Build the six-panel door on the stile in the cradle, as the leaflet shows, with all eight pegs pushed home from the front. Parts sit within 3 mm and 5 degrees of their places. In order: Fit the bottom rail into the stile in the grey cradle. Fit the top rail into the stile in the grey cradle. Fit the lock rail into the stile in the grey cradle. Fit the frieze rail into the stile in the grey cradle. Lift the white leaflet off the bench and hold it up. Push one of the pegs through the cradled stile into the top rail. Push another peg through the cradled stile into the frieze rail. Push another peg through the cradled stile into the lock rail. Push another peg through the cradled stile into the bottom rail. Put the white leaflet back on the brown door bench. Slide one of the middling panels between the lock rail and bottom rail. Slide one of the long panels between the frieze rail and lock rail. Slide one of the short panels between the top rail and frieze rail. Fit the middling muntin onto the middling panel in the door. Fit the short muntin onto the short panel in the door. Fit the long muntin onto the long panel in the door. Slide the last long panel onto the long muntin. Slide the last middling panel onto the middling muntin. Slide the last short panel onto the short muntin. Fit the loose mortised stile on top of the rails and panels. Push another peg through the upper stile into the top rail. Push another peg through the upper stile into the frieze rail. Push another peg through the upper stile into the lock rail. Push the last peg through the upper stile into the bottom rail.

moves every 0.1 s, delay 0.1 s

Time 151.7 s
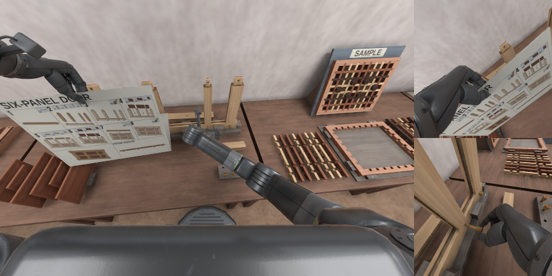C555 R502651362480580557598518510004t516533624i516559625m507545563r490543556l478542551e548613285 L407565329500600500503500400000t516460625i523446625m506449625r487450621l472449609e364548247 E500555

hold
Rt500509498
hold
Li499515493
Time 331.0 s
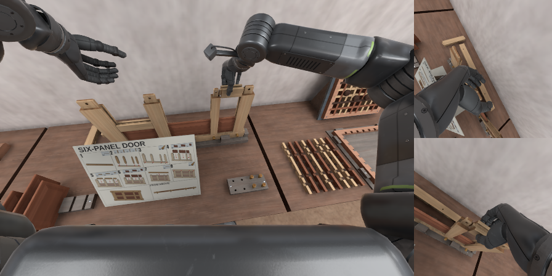C555 R518580362500600498482502598023t514527625i521565625m504565625r487565622l471564609e595534305 L435547347556552564578441479050t515486624i521421626m503421625r487420622l473418609e374548274 E500555

R500508499e500500500
hold
hold
hold
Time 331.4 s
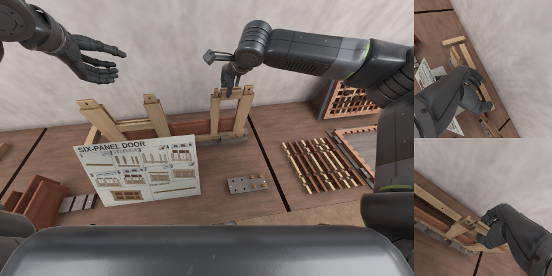C555 R518583362500600498482502598023t514527625i521565625m504565625r487565622l471564609e595534306 L435546347556552564578441479050t515486624i521421626m503421625r487420622l473418609e373548274 E500555

hold
Rt500524492l501498500
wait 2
R500514499499500500500
R500527499
R501536499499501500500
R501534500
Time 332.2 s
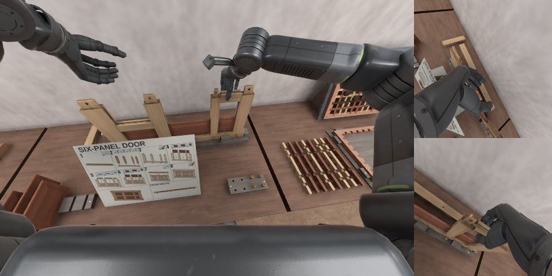C555 R518588362500600497482503598023t514527625i521565625m504565625r487565622l472564609e595537306 L435546347556552564578441479050t515486624i521421626m503421625r487420622l473418609e374548275 E500555

R501534499500500500500
R500534499e499515502
R500534499e498514502
R501532499e497512502
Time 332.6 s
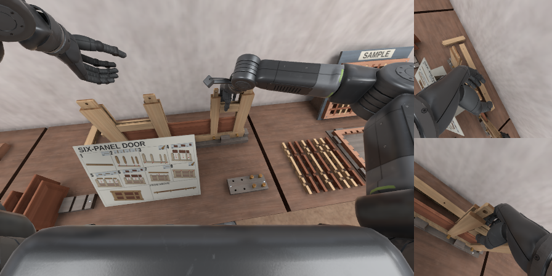C555 R518600362500600496483504598023t514527625i521565625m504565625r487565622l472564609e595544307 L435547347556552564578441479050t515486624i521421626m503421625r487420622l473418609e373548274 E500555

R501526499e498513501
R501516499
R500510500
R501509499
